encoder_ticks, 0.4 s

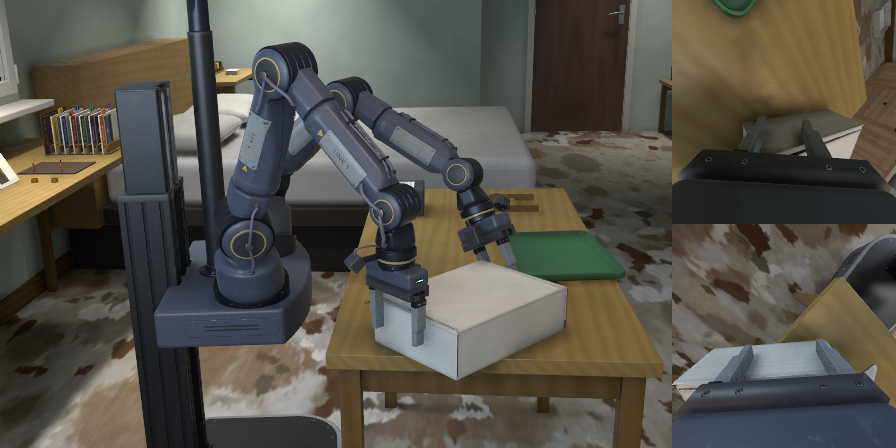R joints -12 18 -54 110 -2 47 -76, 345 -430 52, 0 0 -100, -62 78 0, 90. L joints -46 66 -19 63 15 36 -115, 574 -211 58, 31 -39 -87, 54 -68 50, 50. Torso joints 380. Base. Camera 256 -1703 643, -1 96 -30, 100 0 -4
1907,2253,1438,3294,2029,2579,1187,90,1524,2797,1832,2766,2213,2460,742,50,380,0,0,2048

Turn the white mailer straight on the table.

1899,2250,1453,3299,2015,2580,1161,90,1492,2748,1803,2873,2214,2405,791,50,380,0,0,2048
